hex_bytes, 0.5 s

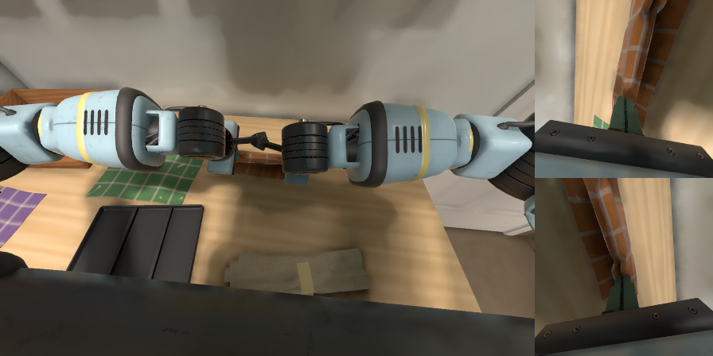R 73 382 318, 8 82 57, 12 -57 81, 2. L -86 380 343, 9 83 55, -12 56 -82, 2. Base. Head 5 55. Camera 432, 0 82 57, 100 0 0

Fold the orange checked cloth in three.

80577A7F778D8007FAFFF8108787FB8877F67F0FFF800800800800800
